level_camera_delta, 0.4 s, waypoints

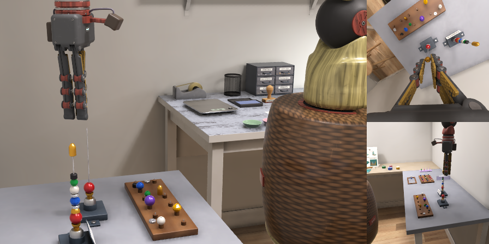R -200 226 944, 1 100 1, -16 1 -99, 16. Camera 449, 0 26 97, 100 -1 0

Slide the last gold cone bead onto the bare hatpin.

R508511498500500501499
